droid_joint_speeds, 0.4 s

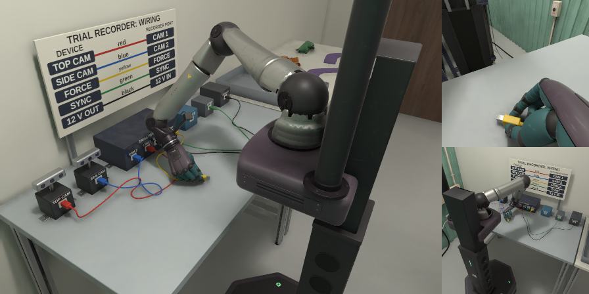R joints 28 81 37 83 149 -80 81, 363 -22 815, -45 -39 -80, -66 75 0, 1, tips 15 36 124, 16 58 125, 7 44 67, -10 40 59, -21 40 53. Torso joints 775. Base. Camera -139 718 1502, 42 -73 -54, -85 -52 3

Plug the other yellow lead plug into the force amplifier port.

[0.06, -0.20, 0.09, 0.26, -0.21, 0.02, 0.03, 1.00, 0.000, 0.000, 0.000, 0.000, 0.000, 0.000, 0.000, 0.002, -0.007, -0.001, 0.003, -0.006, -0.001, 0.004, -0.005, -0.003, 0.000, 0.000, 0.000]
